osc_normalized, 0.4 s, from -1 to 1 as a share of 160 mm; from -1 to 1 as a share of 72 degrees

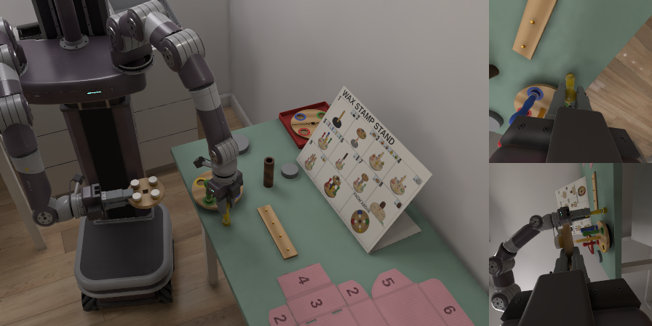R 449 164 168, -13 99 0, -1 0 -100, 11. L 447 427 85, 0 0 -100, 62 -78 0, 23. Base. Camera 1444 370 1279, -70 8 -71, 11 99 0

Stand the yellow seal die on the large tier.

[0.000, 0.000, 0.000, 0.000, 0.000, 0.000, 1.00, -0.074, -0.284, 0.161, 0.000, 0.000, 0.000, 1.00, 0.000, 0.000, 0.000]
